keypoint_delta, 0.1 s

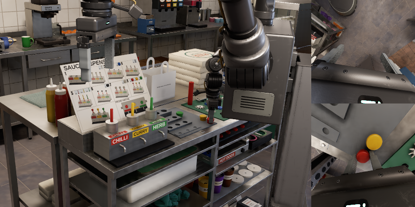R 307 725 1773, 0 100 0, 2 0 100, 37. L -123 223 825, 0 100 0, -30 0 -95, 110. Base. Camera 746, 1 34 94, 100 -3 0

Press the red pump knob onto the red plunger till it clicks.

R500500500500500508499500493 L500500500 B500500500
